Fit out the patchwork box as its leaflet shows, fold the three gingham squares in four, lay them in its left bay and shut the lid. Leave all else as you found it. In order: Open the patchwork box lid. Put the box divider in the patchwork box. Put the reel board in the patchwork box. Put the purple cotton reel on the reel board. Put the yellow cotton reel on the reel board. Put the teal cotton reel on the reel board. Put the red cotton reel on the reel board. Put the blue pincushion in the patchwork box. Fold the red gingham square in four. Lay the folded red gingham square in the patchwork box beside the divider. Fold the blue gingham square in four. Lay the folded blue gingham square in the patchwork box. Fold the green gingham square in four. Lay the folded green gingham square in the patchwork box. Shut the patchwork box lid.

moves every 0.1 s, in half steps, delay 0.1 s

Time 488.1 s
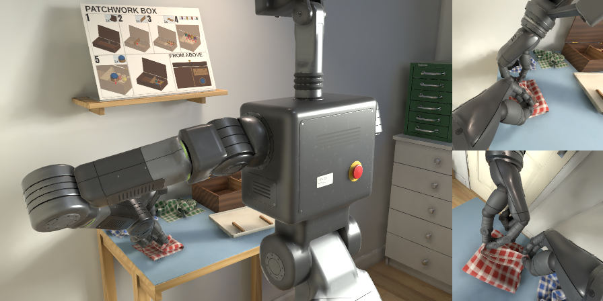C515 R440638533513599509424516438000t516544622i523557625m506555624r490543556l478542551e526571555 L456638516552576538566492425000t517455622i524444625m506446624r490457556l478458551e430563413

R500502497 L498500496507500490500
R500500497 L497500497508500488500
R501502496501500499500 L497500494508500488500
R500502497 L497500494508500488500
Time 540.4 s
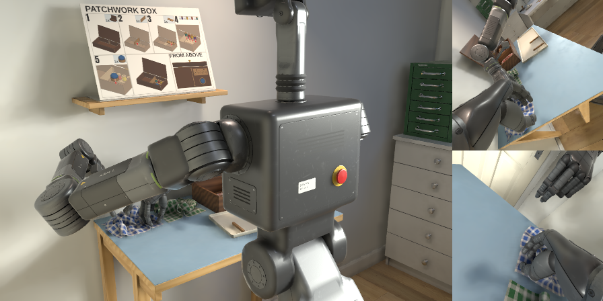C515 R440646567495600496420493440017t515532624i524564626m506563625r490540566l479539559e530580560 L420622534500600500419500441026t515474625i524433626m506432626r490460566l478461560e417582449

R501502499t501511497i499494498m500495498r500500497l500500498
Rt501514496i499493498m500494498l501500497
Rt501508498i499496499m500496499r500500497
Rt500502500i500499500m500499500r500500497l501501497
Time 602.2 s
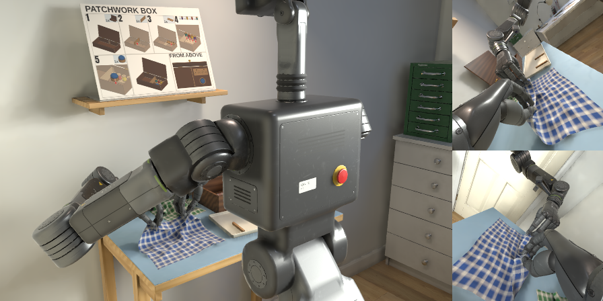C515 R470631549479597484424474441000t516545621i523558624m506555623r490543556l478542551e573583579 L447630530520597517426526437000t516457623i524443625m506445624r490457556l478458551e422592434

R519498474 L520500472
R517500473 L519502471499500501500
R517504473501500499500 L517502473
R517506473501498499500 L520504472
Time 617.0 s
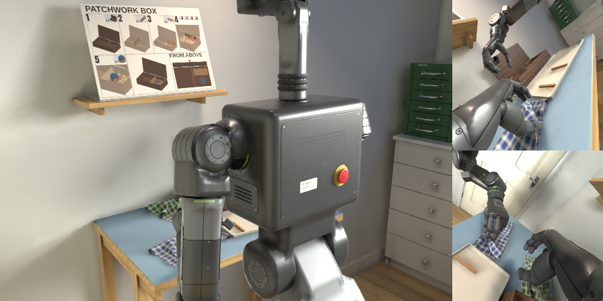C515 R493612575483598488421479443040t515519624i523575625m506574625r490540566l478539559e594569583 L493641537512587548479550416050t515485624i524421625m506421625r490460566l478461560e488629419

L503496508
L505496510
L506494511
L507494510
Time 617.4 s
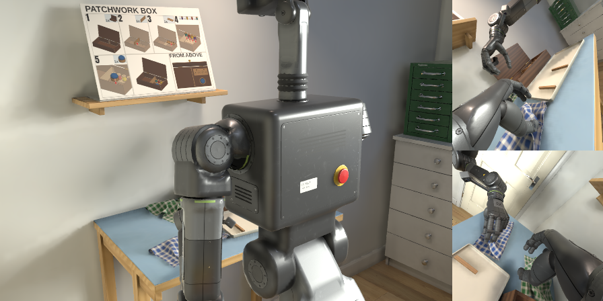C515 R493612575483598488421479443040t515519624i523575625m506574625r490540566l478539559e594569583 L494640539512587548479550416050t515485624i524421625m506421625r490460566l478461560e489629421

L507496507
L507496507
L509494508
L509496508
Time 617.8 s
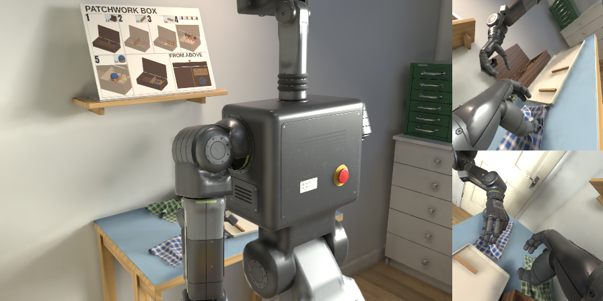C515 R493612575483598488421479443040t515519624i523575625m506574625r490540566l478539559e594569583 L495640541512587548479550416050t515485624i524421625m506421625r490460566l478461560e491630424

L507498507
L504498504e499502504
hold
hold
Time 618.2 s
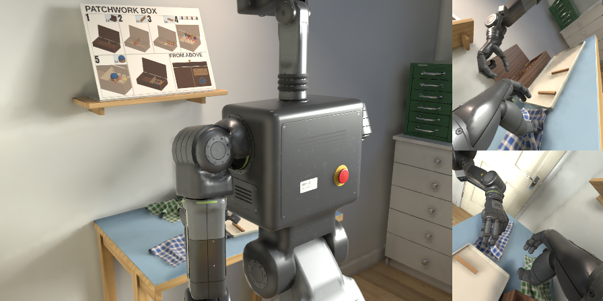C515 R493612575483598488421479443040t515519624i523575625m506574625r490540566l478539559e594569583 L497639543512587548479550416050t515485624i524421625m506421625r490460566l478461560e492630425

hold
L497498497
L496498496
L491500492
L488502489
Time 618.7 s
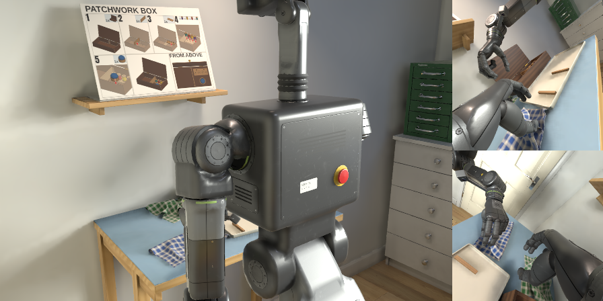C515 R493612575483598488421479443040t515519624i523575625m506574625r490540566l478539559e594569583 L497639542512587548479550416050t515485624i524421625m506421625r490460566l478461560e492630425

L484500485
L481500482
L481498477
L479496472
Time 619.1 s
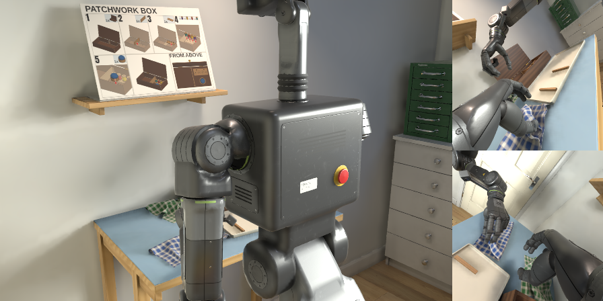C515 R493612575483598488421479443040t515519624i523575625m506574625r490540566l478539559e594569583 L494639539512587548479550416050t515485624i524421625m506421625r490460566l478461560e489630422

L479490472496506502500
L479486475492512503500e476498497
L478480477490518505500e466498510
Rt500502500i500498500m500498500 L478478479489520503500t500496500i500503500m500503500e448496512
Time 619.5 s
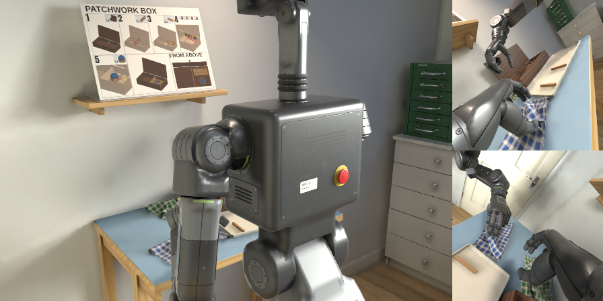C515 R493612575483598488421479443040t515519624i523575625m506574625r490540566l478539559e594569583 L490638534513588546476548416050t515485624i524421625m506421625r490460566l478461560e485629419

R501500496t500503500 L477484481490518505500t500494500i500505500m500505500
R501500490t500501500 L475492482490516505500i500505500m500505500
R504502481501500499500t500504500i500498500m500498500 L474496481492516506500t500496500i500505500m500505500
R506504476t501510498i500495499m500495498r500500497l501500498 L474496481493516504500t500497500i500505500m500505500
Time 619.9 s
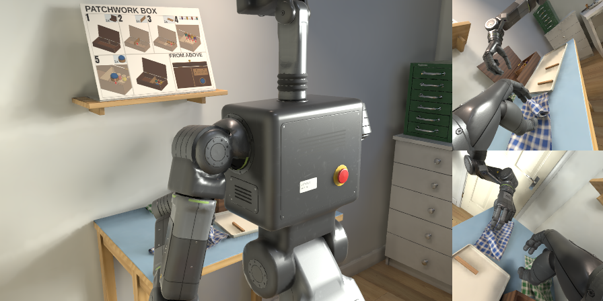C515 R494612575483598488421479443036t515521624i523573625m506573625r490540566l478539559e594569583 L485635529516592537462540416041t515481624i524425625m506425625r490460566l478461560e474627421

R509506467501500499500t500501500i500499500m500499500r500500499l501500500 L474498481493516504500t500497500i500504500m500505500
R509508462503500497500t500497501i500501501m500502501r500500501 L474498481493516504500t500501500i500501500m500501500
R509510459501500496500m500503501 L474498481492516506500t500495499i500503499m500502499l501500499
R507510460501500496500i500501500r500500501l500500501e504492501 L473498483492514506500t500499500i500501500m500501500l501500500
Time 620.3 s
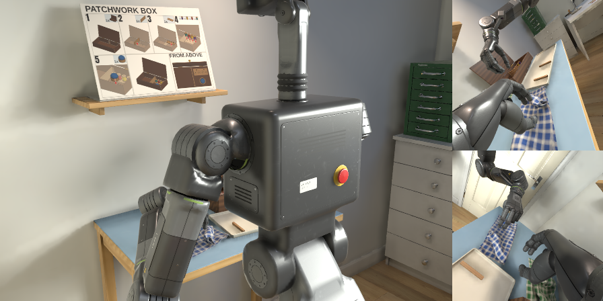C515 R495614568484598489421481442031t515524624i523571625m506571625r490540565l479539559e596570583 L480635525516594530451534420033t515478624i524430625m506430625r490460566l478461560e464624421

R504512460 L473498483493514504500t500497500i500502500m500502500
R504512460501500499500 L472498480493516504500t501492499i499504500m500505499r500500498l500500498
R503514462503500497500 L471498478493516504500t500500501i500499500m500499500r500500501l499500500
R502514463503500497500 L472498480493516504500i500498500m500498500r500500501l500500501
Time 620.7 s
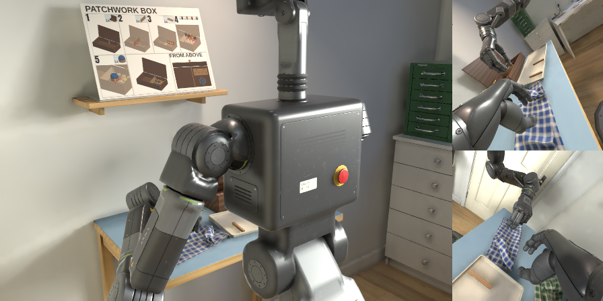C515 R497616560487599490420483442035t515522625i523572625m506572625r490540566l479539560e597569583 L474635521515596523441528424027t515474624i524432625m506432625r490460565l479461559e456621421

R499516463503500497500 L471496481492516506500l500500501
R499518463501500496500 L470498480492516506500t500501500
R497518465501500496500 L470498480495514506500
R497520465504500496500 L470498480493514504500
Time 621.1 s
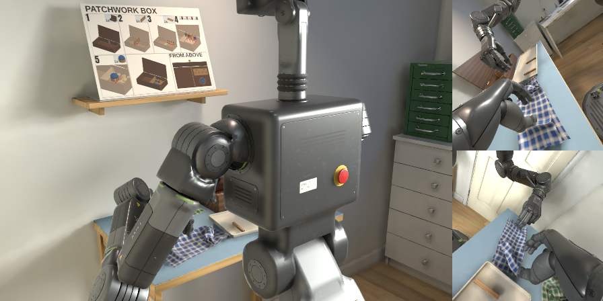C515 R497620552489599492420486442035t515522625i523572625m506572625r490540566l479539560e596570583 L468634516514598516432521430030t515476625i524430625m506430625r490460566l479461560e449617422

R493520466504500496500 L474498481493514504500
R493520466503500497500 L478498482493512504500
R492524468503500497500 L480498487496508504500
R491524469504500496500 L485498489497506503500
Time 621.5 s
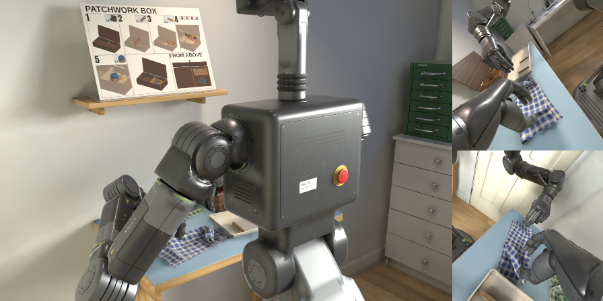C515 R496624546492600494419490442035t515522625i523572625m506572625r490540566l479539560e592572583 L463634512512599511425517436030t515475625i524430625m506430625r490460566l479461560e444614421

R492522473 L490500493499506501500
R492516479503500497500 L496500496499504501500
R497512486 L499498499
R498506490
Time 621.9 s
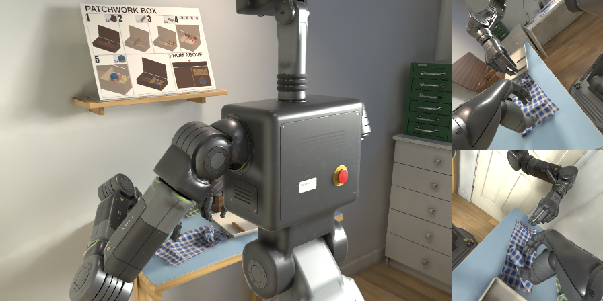C515 R494630540495600497419494441035t515522625i523572625m506572625r490540566l479539560e587574583 L459634510511599509422514439030t515475625i524430625m506430625r490460566l479461560e442612421

R501502496
hold
hold
hold
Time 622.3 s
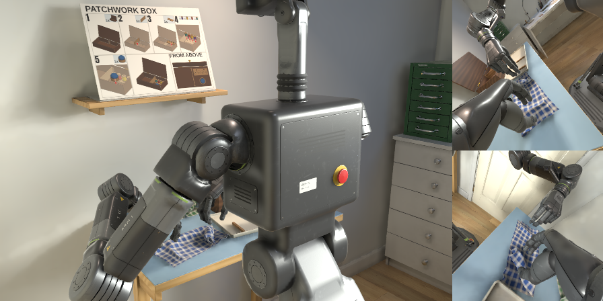C515 R494631538495600497419494441036t515522625i523572625m506572625r490540566l479539560e586575583 L459634510511599509422514439030t515475625i524430625m506430625r490460566l479461560e442612421

hold
hold
L503498500
R501498501
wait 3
R500500497499502499500t500498500i500502500m500502500
R498502493499508499500
R494506489501514499500t500498500
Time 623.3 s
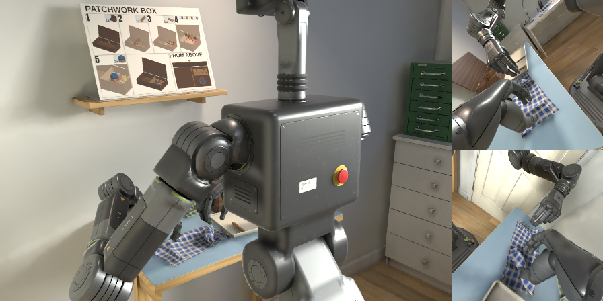C515 R494631539495600497419494442036t515522625i523572625m506572625r490540566l479539560e586575583 L459634510511599509422514439030t515475625i524430625m506430625r490460566l479461560e442612421

R491510486501520499500e491508497
R491514486501524499500e490514496
R491514486500526500500e493522493
R493516488500528500500
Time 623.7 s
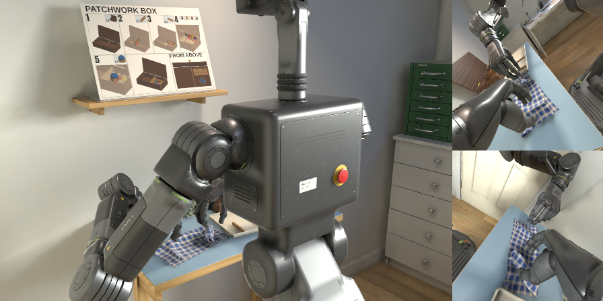C515 R492633536496600498412496454039t515520625i523574625m506574625r490540566l479539560e584577582 L459634510511599509422514439030t515475625i524430625m506430625r490460566l479461560e442612421

R494514492500526500500
R496518493500520500500
R498518496501512499500
R498520496
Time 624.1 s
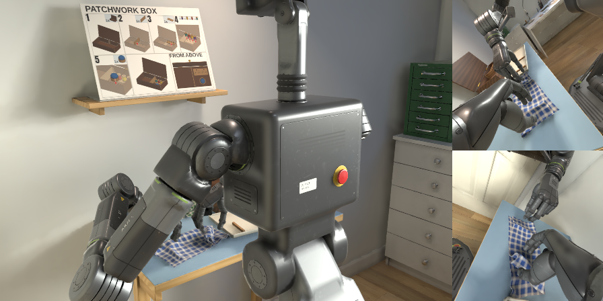C515 R490637534496600498405496470039t515520625i523574625m506574625r490540566l479539560e584583580 L459634510511599509422514439030t515475625i524430625m506430625r490460566l479461560e442612422

R499524499500502500500
R499524499
R500522500
R500514500
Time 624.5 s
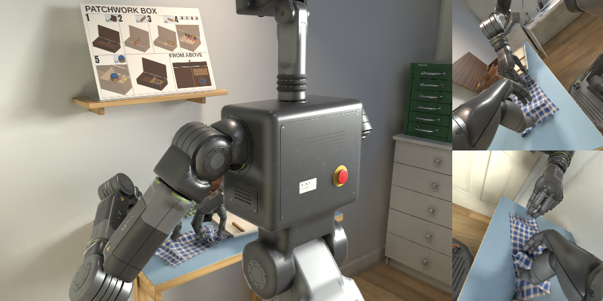C515 R490641534497600499404497473039t515520625i523574625m506574625r490540566l479539560e583586578 L459634510511599509422514439030t515475625i524430625m506430625r490460566l479461560e442612421

R500510500
hold
hold
hold
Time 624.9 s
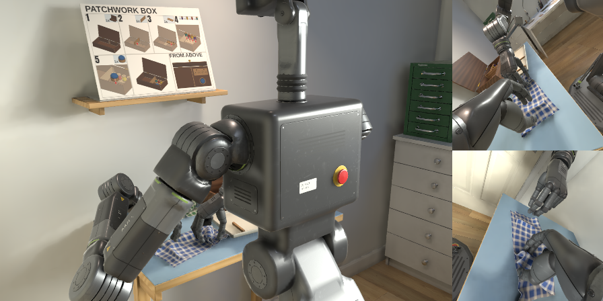C515 R490644533497600499404496472039t515520625i523574625m506574625r490540566l479539560e583588577 L459634510511599509422514439030t515475625i524430625m506430625r490460566l479461560e442612421

Rt500505500i500495500m500495500
Rt500506499i500498500m500498500r500500499
Rt500503500r500501500
Rt500502500i500499500m500499500r500501500
Rt500505499i500497499m500497499r500500499l500500499
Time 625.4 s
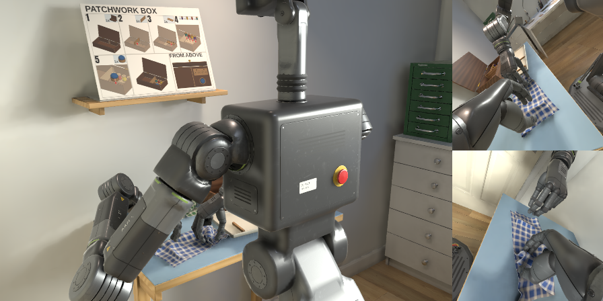C515 R490644533497600499404496472033t515524624i523571625m506572625r490540566l479539560e583588577 L459634510511599509422514439030t515475625i524430625m506430625r490460566l479461560e442612422

Rt500504500i500495500m500495500r500499500l500499500
Rt500504500m500496500
Ri500497501m500496501r500500501
Rt500501500i500499500m500499500
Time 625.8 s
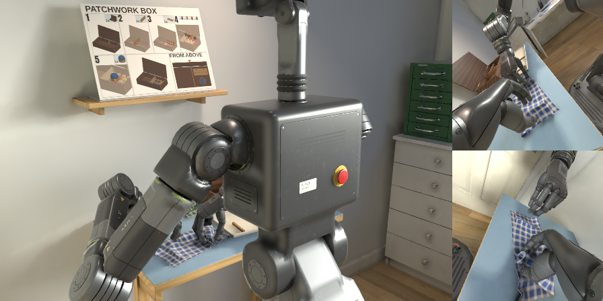C515 R490644533497600499404496472024t515528624i523567625m506567625r490540566l479539560e583588577 L459634510511599509422514439030t515475625i524430625m506430625r490460566l479461560e442612422

Rt500507498i500497499m500497499r500501498l500501499
Rt500501500i500498500m500499500r500500499l500501500
Rt500505499i500496499m500497499r500500499l500501499
Rt500500501i500497500m500497500r500500501l500500501
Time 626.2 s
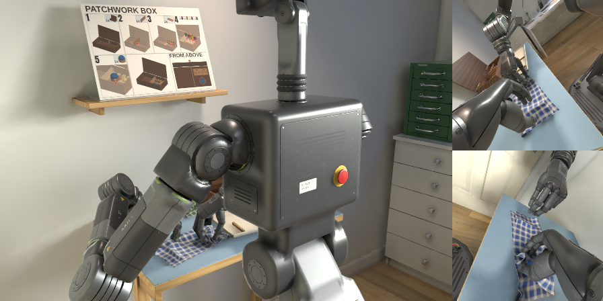C515 R490644533497600499404496472018t515532624i523564625m506565625r490540565l478539559e583588577 L459634510511599509422514439030t515475625i524430625m506430625r490460566l479461560e442612422

Ri500499500m500499500
Rt500505499i500498500m500497500r500500499l501500499
Rt500499500i500501500m500501500r500500501l501500500
Rt500504499i500499500m500498500r500500499l500500499
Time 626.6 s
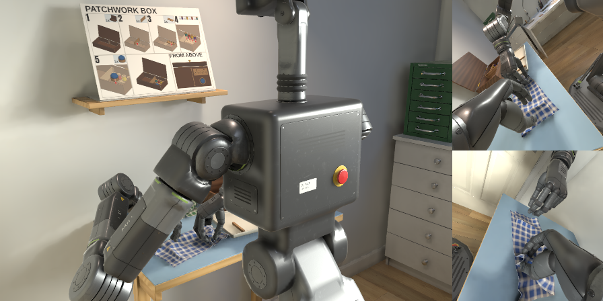C515 R490644533497600499404496472012t515535624i523561625m506562625r490540565l479539559e583588577 L459634510511599509422514439030t515475625i524430625m506430625r490460566l479461560e442612422

Rt501507498i500496499m500496499r500500498l500500498
Rt501512496i499494498m500494498r500500497
Rm500495498r500500497l501500497
Ri499497499r500500497
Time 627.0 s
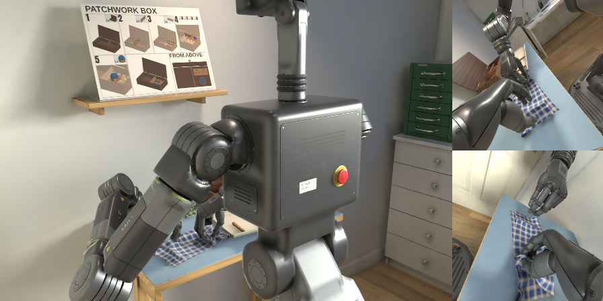C515 R490644533497600499404496472000t516543621i523557624m506558623r490540563l479539557e583588577 L459634510511599509422514439030t515475625i524430625m506430625r490460566l479461560e442612422

Rt500504499i500498500r500500497l501501498
Rr500500497l500500498
Ri500497500m500497499r500500497l500500498
Rt500505499l500500498
Rr500501498l500501498
Ri499497499m500497499l500501498
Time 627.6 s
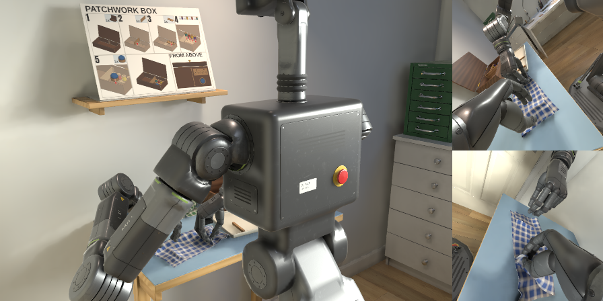C515 R490644533497600499404496472000t516543622i523557624m506557623r491540558l479540553e583588577 L459634510511599509422514439030t515475625i524430625m506430625r490460566l479461560e442612422

Rt501506498i499496499m500496499
Rr499501499l500501499
R500494500
R499488499i500496499m499496499r499501499
R496484499t501507498r500501499
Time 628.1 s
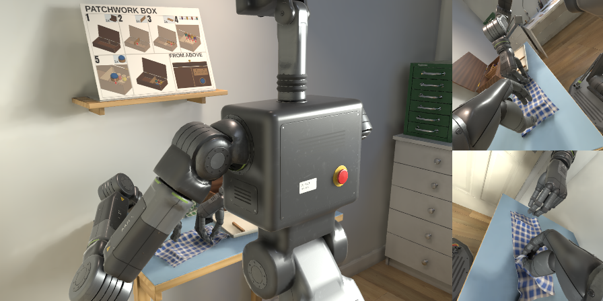C515 R489644533497600499404496472000t516543622i523556625m506556624r490542557l478541551e583588577 L459634510511599509422514439030t515475625i524430625m506430625r490460566l479461560e442612422

R493482499501500499500
R493482499503498497500i499495498m500496498r500501499
R493480499504496493500t501507497
R493480499504494487500
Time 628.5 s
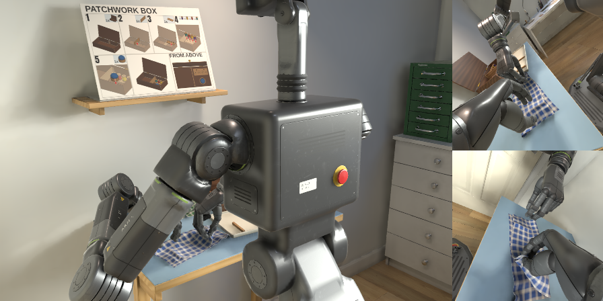C515 R488641533498600499404498472000t516544622i523556625m506555624r490542556l478541551e581586578 L459634510511599509422514439030t515475625i524430625m506430625r490460566l479461560e442612422

R493480499504492484500m500496498
R493482499504490484500
R494484497505492486500
R497488497504494490500
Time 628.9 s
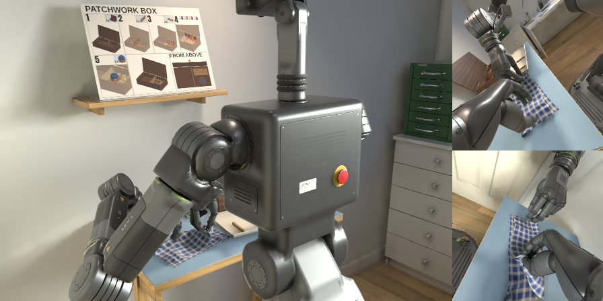C515 R487636533509600503406509466000t516544622i523556625m506555624r490543556l478541551e573582580 L459634510511599509422514439030t515475625i524430625m506430625r490460566l479461560e442612422

R499492499503498494500
hold
hold
hold
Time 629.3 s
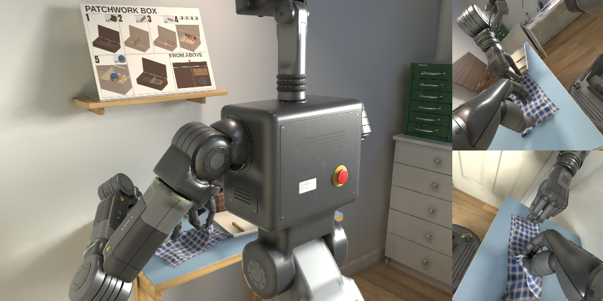C515 R486635532513599505407514465000t516544622i523556625m506555624r490543556l478541551e569580580 L459634510511599509422514439030t515475625i524430625m506430625r490460566l479461560e442612422

R502498504500496497500
R502498507501494496500
R502498510503492494500e492484503
R505500513504490493500e490482505
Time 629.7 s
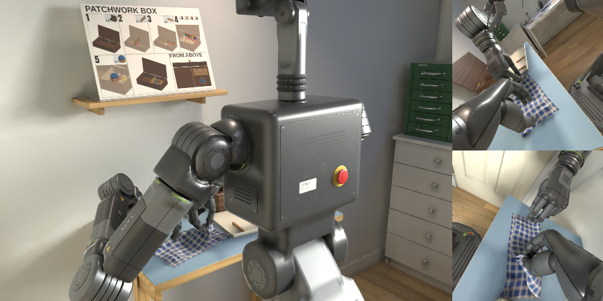C515 R486635533515599506409516462000t516544622i523556625m506555624r490543556l478541551e568579580 L459634510511599509422514439030t515475625i524430625m506430625r490460566l479461560e442612422

R502500516504488493500e489484503
R502502516504486493500e487488502
R502500516504486493500 L503498500
R503500517505488491500
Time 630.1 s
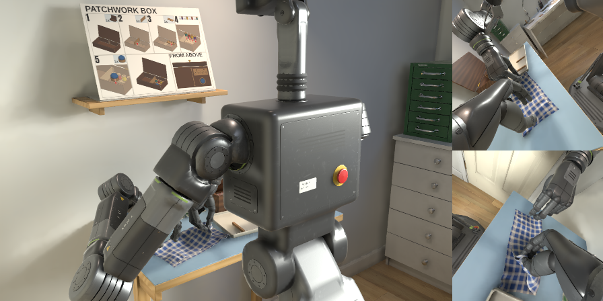C515 R487636537519598511414522455000t516544622i523556625m506555624r490543556l478541551e566575581 L459634510511599509422514439030t515475625i524430625m506430625r490460566l479461560e442612421

R503500517505488491500
R503500514504488490500
R503500511503490494500
R503500508503494497500
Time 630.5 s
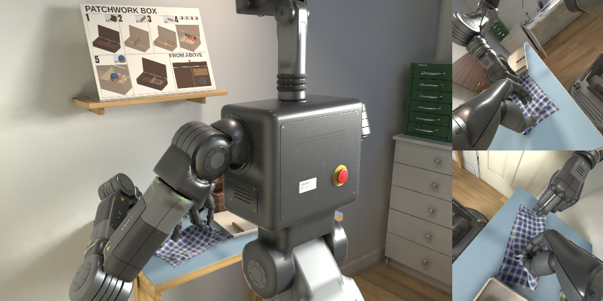C515 R487636540525596516420529448000t516544622i523556625m506555624r490543556l478541551e563573581 L460634510511599509422514439030t515475625i524430625m506430625r490460566l479461560e442612421

hold
hold
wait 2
L499498499
R503502500 L494498495501500499500
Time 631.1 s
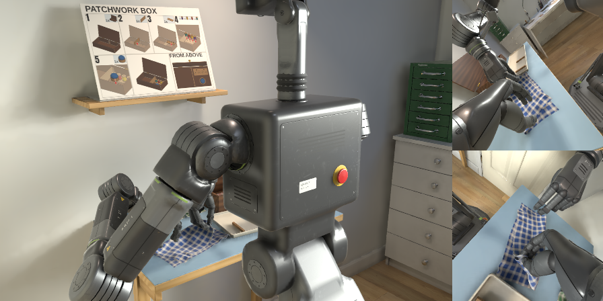C515 R487636541525595517421530447000t516544622i523556625m506555624r490543556l478541551e563573581 L460634510511599509422514439030t515475625i524430625m506430625r490460566l479461560e442612421

R503506500 L487498491
R504508501 L484498488501500499500
R504510501 L481498485501500496500
R503512500 L481498485
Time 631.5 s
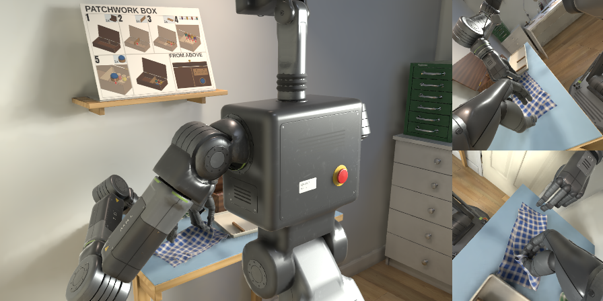C515 R488637541525595517421530447000t516544622i523556625m506555624r490543556l478541551e563573581 L457634509512599510422515439030t515475625i524430625m506430625r490460566l479461560e441611419

R503512500 L481498485503500497500
R503510500500498500500 L481498485503500497500
R501508499 L481500485503500497500
R497508497499500501500 L483498486
